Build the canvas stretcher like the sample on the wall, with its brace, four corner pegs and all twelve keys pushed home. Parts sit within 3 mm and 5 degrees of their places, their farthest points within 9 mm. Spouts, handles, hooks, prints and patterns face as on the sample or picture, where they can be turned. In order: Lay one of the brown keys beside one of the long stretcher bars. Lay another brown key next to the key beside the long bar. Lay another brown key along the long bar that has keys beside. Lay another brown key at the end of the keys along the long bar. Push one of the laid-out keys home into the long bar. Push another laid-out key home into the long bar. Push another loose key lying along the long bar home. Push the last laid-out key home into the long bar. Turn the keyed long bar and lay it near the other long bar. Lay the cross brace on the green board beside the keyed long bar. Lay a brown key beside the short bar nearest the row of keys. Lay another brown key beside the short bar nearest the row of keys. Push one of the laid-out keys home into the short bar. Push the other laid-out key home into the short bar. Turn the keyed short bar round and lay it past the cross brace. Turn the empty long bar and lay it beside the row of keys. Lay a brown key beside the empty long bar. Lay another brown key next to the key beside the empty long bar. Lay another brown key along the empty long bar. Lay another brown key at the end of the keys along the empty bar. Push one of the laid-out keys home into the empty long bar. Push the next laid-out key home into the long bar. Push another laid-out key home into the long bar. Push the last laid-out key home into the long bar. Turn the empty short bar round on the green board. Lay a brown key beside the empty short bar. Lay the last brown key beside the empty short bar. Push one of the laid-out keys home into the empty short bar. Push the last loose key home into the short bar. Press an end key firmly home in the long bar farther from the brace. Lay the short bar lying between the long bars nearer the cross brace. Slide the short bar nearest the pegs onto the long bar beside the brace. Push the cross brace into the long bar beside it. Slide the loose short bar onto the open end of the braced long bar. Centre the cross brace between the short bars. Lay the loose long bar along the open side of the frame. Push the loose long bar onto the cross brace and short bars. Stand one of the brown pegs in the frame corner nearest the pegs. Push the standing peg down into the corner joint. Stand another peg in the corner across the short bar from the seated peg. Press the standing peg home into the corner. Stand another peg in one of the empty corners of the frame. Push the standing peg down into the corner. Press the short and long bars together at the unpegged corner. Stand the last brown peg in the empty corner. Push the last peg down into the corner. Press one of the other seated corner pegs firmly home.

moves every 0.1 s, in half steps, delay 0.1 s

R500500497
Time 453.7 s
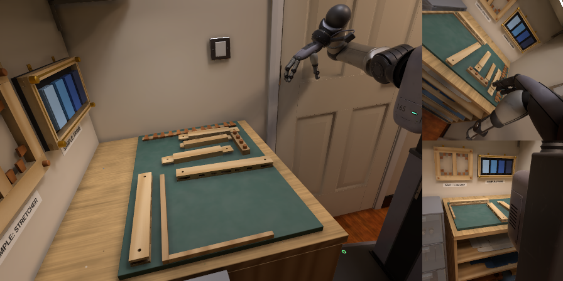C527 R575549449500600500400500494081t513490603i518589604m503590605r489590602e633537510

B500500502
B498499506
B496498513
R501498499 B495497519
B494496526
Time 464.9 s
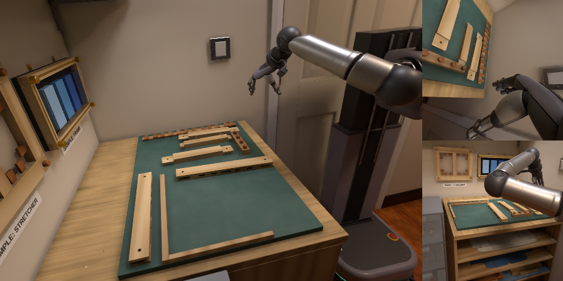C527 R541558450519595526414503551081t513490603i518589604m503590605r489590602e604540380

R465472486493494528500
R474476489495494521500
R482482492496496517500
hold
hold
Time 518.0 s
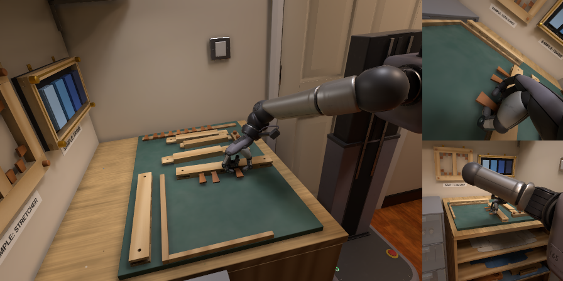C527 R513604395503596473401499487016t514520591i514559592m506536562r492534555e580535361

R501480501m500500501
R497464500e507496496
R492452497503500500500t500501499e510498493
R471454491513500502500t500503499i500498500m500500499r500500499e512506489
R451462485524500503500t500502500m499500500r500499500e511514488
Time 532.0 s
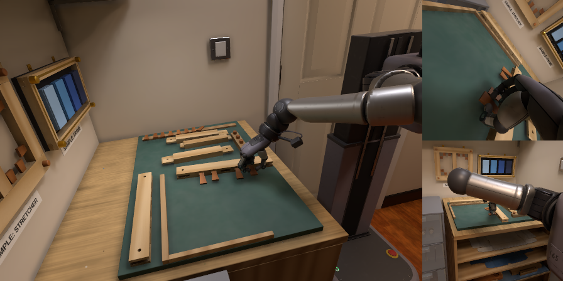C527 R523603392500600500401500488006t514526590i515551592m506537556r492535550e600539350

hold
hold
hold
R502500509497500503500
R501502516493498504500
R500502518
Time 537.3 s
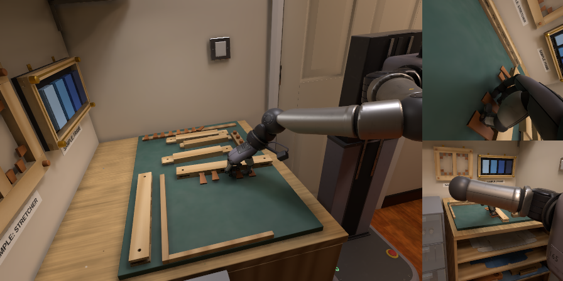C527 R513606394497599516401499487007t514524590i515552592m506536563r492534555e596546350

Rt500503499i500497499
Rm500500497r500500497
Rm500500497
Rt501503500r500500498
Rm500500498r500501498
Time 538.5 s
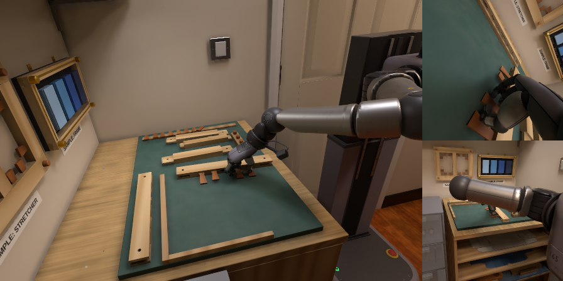C527 R513606394498599511401499487006t515526591i516551592m506538556r492535550e594544352

R501490504476500497500
R500492506485500498500
hold
hold
hold
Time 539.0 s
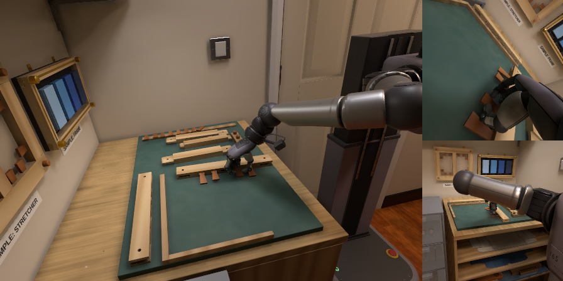C527 R513605395499600498401499488006t515525591i516551591m506538556r492535550e590542354

hold
R501498504
R501498507
R501498507
hold
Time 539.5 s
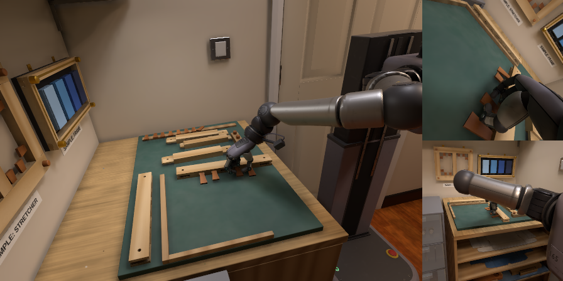C527 R513605395499600497401499488006t515525591i516551591m506538556r492535550e589542354

hold
hold
Rr500500499
Rt500501500i500499500r500500499
Rt500499500i500501500r500500501
Rt500498500i500502500r500500501
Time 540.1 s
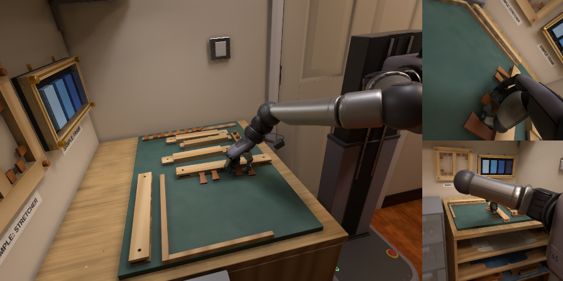C527 R513605396499600497401499488007t515525591i515551592m506538556r492535550e589542354

Rt500496500i500504500
Rt499495500i499507500m500499503r500500502
Rm500499504r500499503
Rm500500505r500499504
Ri499501500m500500504
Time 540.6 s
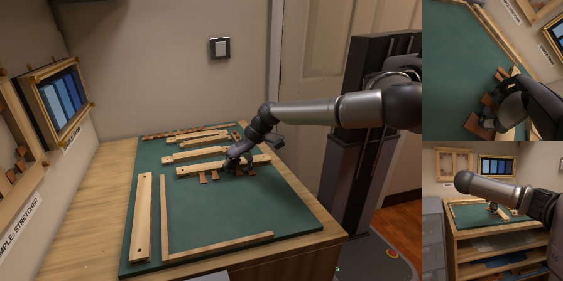C527 R513605396499600498401499488015t514520591i515558592m506537559r492534553e589542354

R503490500
R503480500r500500501
R503468500
R503460500
R501458501e504494499
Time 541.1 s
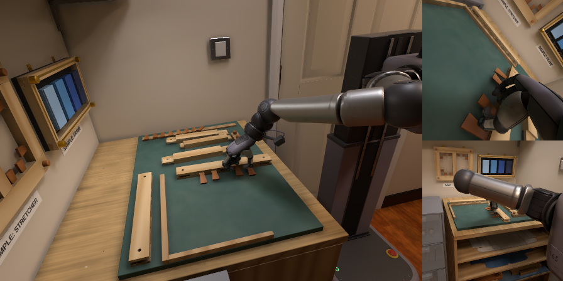C527 R513601396500600498401499488015t514520591i514559592m506537562r492534555e590540354

R501462501
R503474500
hold
hold
R501496501
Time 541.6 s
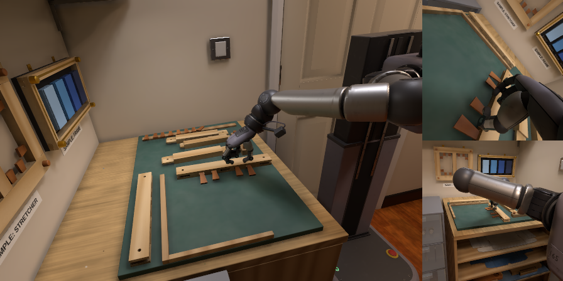C527 R513596396499600498401499488015t514520591i514559592m506537562r492534555e591540354

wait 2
Rt500499501i500503501m500500501
Rt500490508i499514505m499503510r500500505
Rt500474512i500533505m498523530r499508525
Rt500460504i503541499m498555532r497540541
Rt498460491i505535493m499567517r499564530
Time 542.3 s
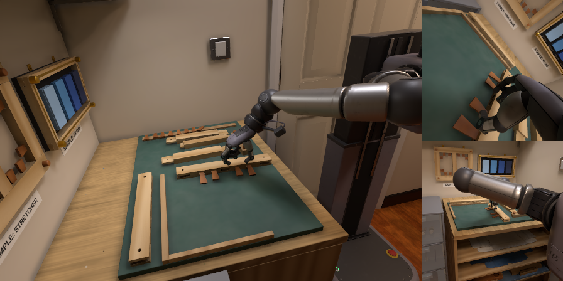C527 R513596396499600497401499488049t514503602i513582598m504547585r490536572e591540354

Ri504520492m500548500r499563508
Rt499488491m500525493
Rm500510495r500517493
Rt500498497r500510495
R497498500500508500500t500505505i500492507m500491507r500494506
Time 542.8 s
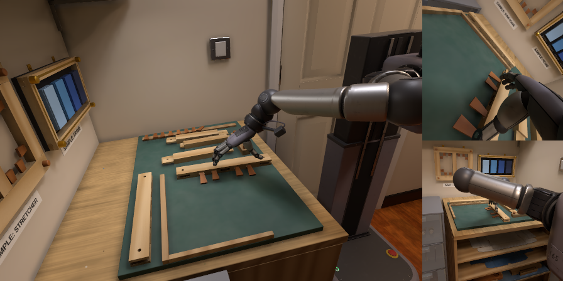C527 R513596396499600497401499488081t512470590i518610590m503610591r490606590e591540354

R486498499500524500500t500512509i500488509m500488509r500489508
R470498500500548500500i500488509m500488509r500488509
R457496501501570501500t500508505i500491506m500495504r500495503e507516493
R448496502501588501500t500504502m500495503r500496503e500530494
R439494501503596503500t500504502i500496502m500496502e486548499
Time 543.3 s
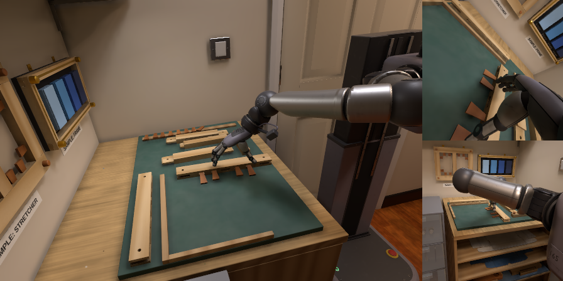C527 R508596396500600498401500515081t512481599i518596600m503598601r490597599e592542353

R436494501503600503500m500499501e471564507
R435494502504602504500t500498498i500495502m500497501e452576519
R436494504506604503500t500495497i500499501m500499501e437574535
R436494504506604503500t500501501i500501500m500499500e418560555
R443494506503602503500t500504502i500500499m500499500e409540572
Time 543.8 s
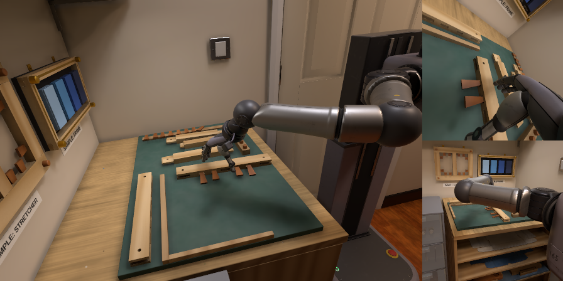C527 R497595396500600500428500570081t513482599i518592603m503593603r490594600e585552355

R452494506503596503500t500501501i500500499m500499500e401520587
R464502505503578503500t500501500i501500500m500500501
R474516504503548503500t500501500i500501500m500501500
R484520501t500502501
hold
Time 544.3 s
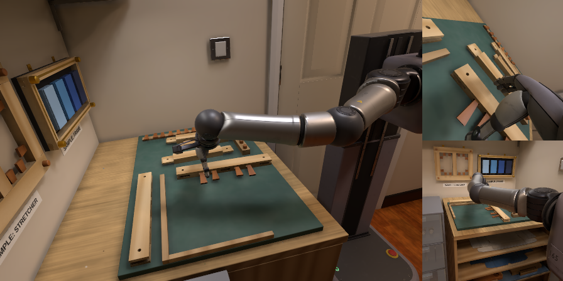C527 R486597397500600503482497598081t512485600i518593602m503594603r490594600e567558371

R497506500
hold
R501500499500500500500
hold
R503498500
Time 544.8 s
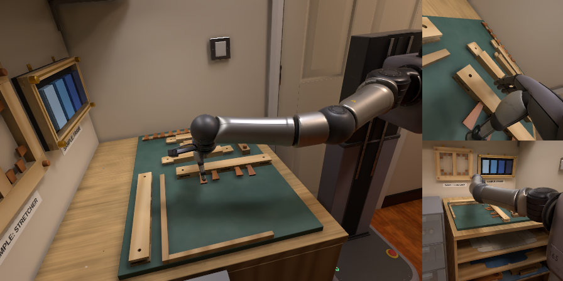C527 R485598397499600503484497599081t512486601i518593602m503594603r490594600e567558372

R503500500
R504510502503500500500
R504520502504500502500
R504526502
R503526500503500500500
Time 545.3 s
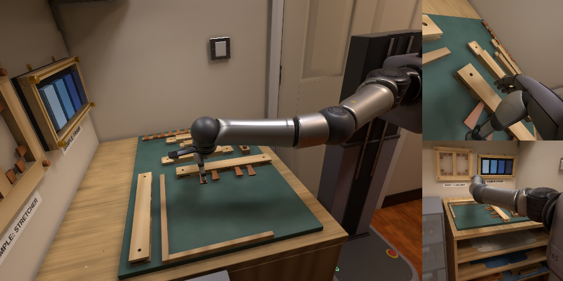C527 R485600397499600505484495599081t512486601i518593602m503594603r490594600e567559372

R503518500
hold
hold
Rt500503502i500497502m500496502r500494502
Rt500505502m500495502r500493502
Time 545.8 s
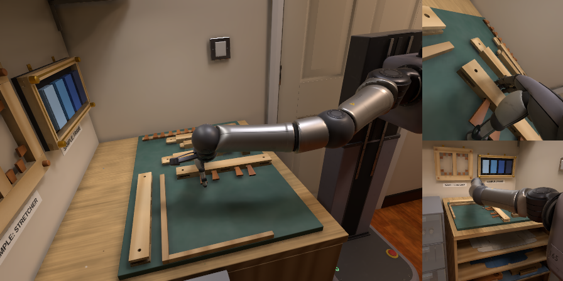C527 R485603397499600506484494599081t512486601i518593602m503594603r490594600e567560372

Rt500506502i500496502m500495501
R503500500t500506502i500495502m500495501r500496500
Rt500503501m500496500
Ri500501499
Rt500499500i500501500m500499500r500497500
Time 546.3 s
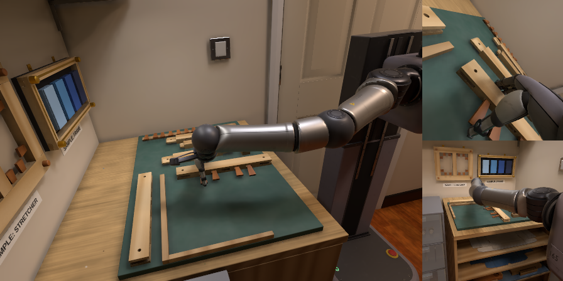C527 R486603397499600506484494599081t512492604i518588604m503586605r490586602e567561372

Rt500504501i500498501m500499501
Rt500506502i500496502m500498501
Rt500510502i500493502m500496500r500498501
Ri500494502m500496500r500497501
Rt500499499i500499500m500501499r500502500
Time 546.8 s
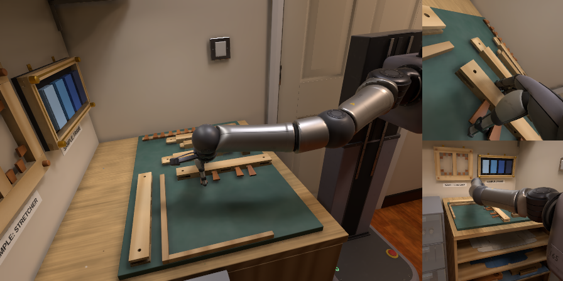C527 R486603397499600505484495599077t512495605i518585605m503583606r490584602e567560372

Rm500503500
R501498501497500500500t501498500i500501500
R501496501493500498500m500501500
R501496501489500499500i500502499
R503494503489500499500
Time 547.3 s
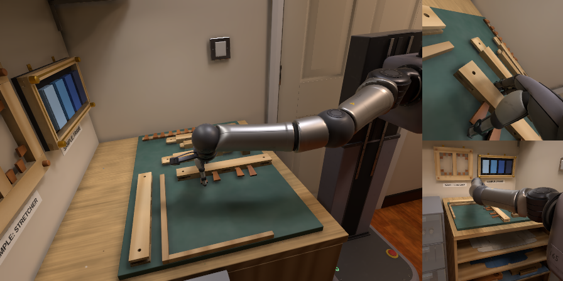C527 R485603397500600503484497599081t513492604i518586605m503585605r490586602e567560373

Rt500501500i500502499
hold
Ri500503498
Ri500504498
Ri500504497
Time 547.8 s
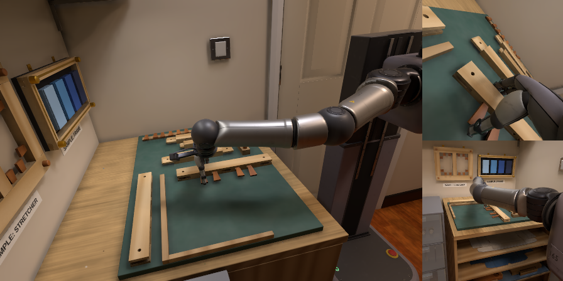C527 R486603397500600499484501599079t513493604i518585606m503585605r490586602e567559372

Ri500505497
R501498499500498500500t500498500i500502499m500502500r500502500
R503498497503494500500i500500501
R503500497507494502500m500502500
R504502496510494502500
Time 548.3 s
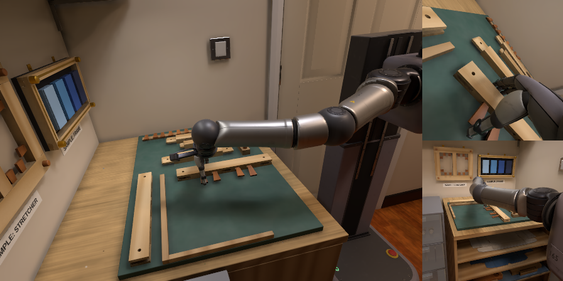C527 R485603397500600500482499598081t513491604i518588604m503587605r490587602e567559372

R504502496510498502500
hold
R503500500504500502500
hold
Rt500511501i500492501m500492500r500492500
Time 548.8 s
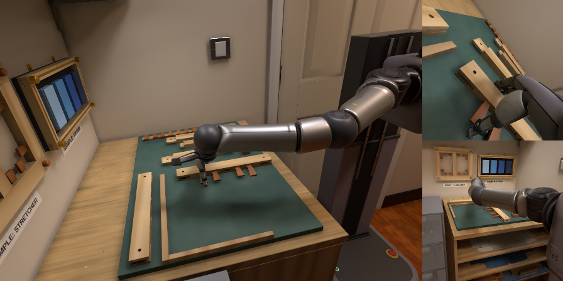C527 R486604396499600505481495598081t513491604i518587605m503587605r490587602e568560371

Rt500515501i500488501m500488500r500488500
R501498501t500510500i500491500m500488500r500488500
Rt500502501i500502500m500502500r499500500
Rt500501501r500501500
Rt500505501i500501500m500499500r500499500
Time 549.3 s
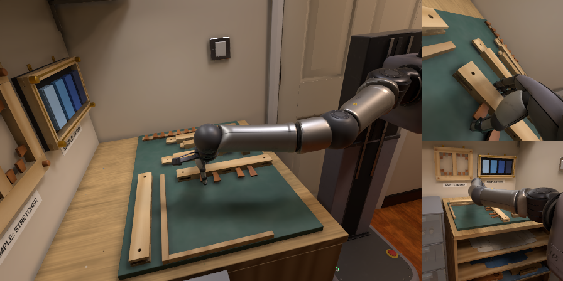C527 R486603397499600505481495598070t513499605i518582606m503581605r489579602e568560371

Rt500506500i500495500m500496500r500499500
hold
Rm500499500
hold
hold
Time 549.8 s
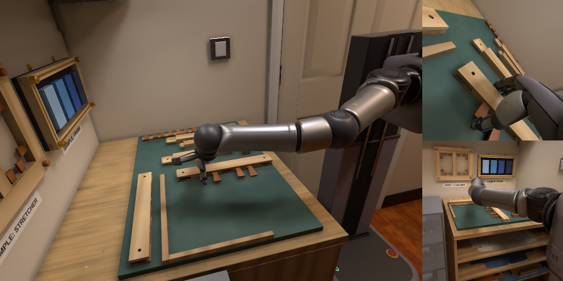C527 R486603396499600505481495598064t513501605i517578606m503578605r489578602e568560371

hold
Ri500499500
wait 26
Rt501504500
hold
Rm500499500
Ri500499500
